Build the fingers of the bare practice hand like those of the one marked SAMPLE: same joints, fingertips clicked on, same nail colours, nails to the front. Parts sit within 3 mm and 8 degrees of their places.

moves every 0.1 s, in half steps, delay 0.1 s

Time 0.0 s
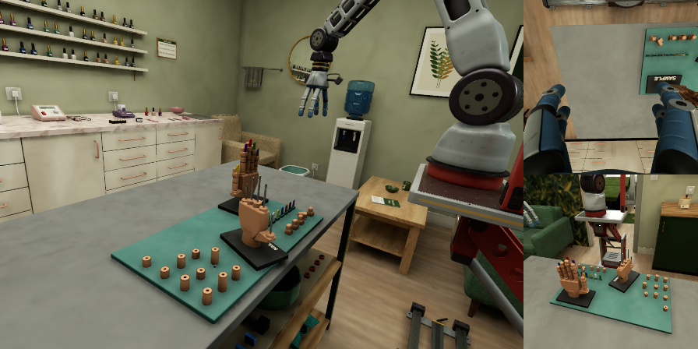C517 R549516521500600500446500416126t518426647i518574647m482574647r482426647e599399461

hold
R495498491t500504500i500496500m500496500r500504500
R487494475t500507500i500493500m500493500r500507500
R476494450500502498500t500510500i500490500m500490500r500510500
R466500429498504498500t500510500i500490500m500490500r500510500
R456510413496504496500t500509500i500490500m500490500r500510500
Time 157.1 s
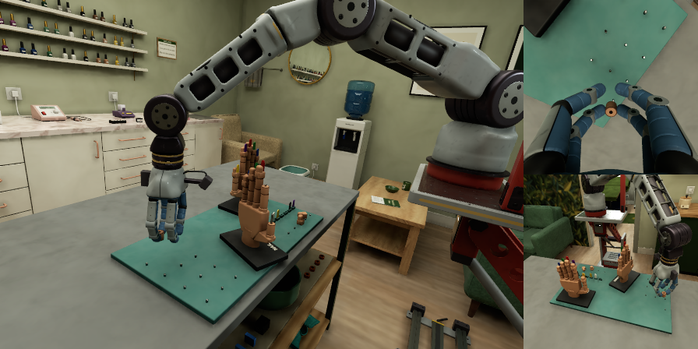C517 R459573385499600500493500400013t518486647i518514647m482516647r482485647e535451401

R582450511500540498500
R578452509502540498500
R574456510502540498500m500495498
R572454510500540498500r500504499
R570456510500540498500
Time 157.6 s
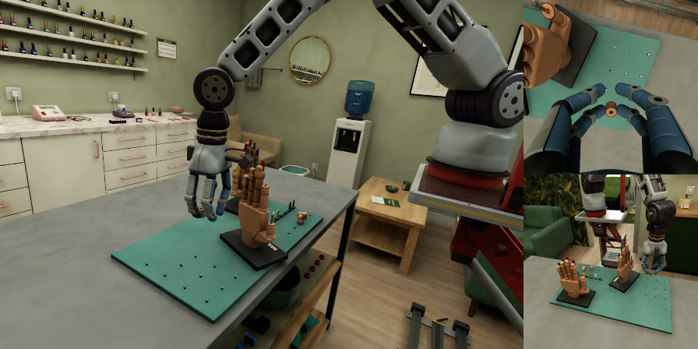C517 R477562388500600500463500407013t518486647i518514647m482516647r482485647e544434402

R571454508500540498500
R574454510500540500500r500505498
R580448511500538500500
R586444512502538498500m500495498
R586458514502534498500
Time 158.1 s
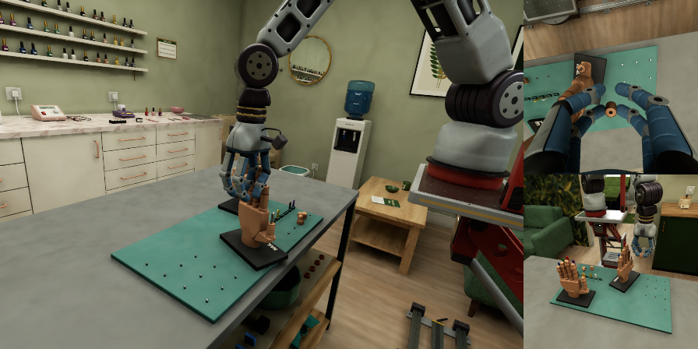C517 R498549391499600499431499428013t518486647i518514647m482515647r482485647e561413405

R580486515500524498500
R562524511500512498500
R531554504r500505498
R508564501500502500500r500506498
R500550500
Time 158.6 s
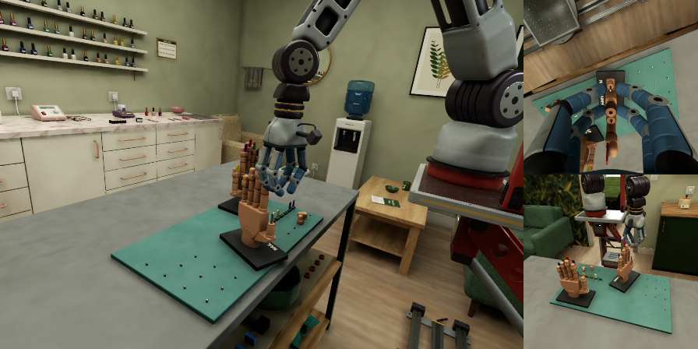C517 R513552393500600500421500439013t518486647i518514647m482515646r482485647e563411405

R500530500500500500500m500494499
R498516500
R500510500
Rm500494498
hold
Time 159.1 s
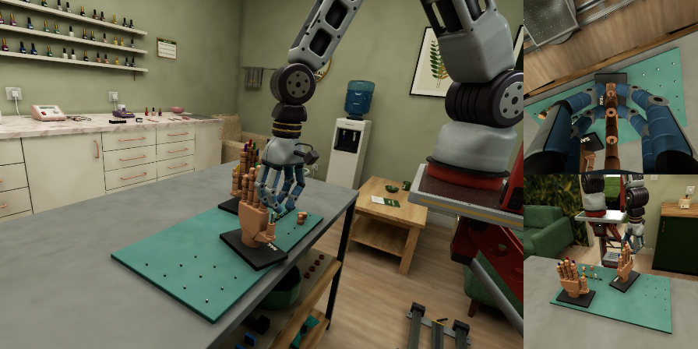C517 R513558393500600500421500439013t518486647i518514647m482515647r482485647e560414404

hold
hold
Rr500507499
hold
Rm500494497r500507498
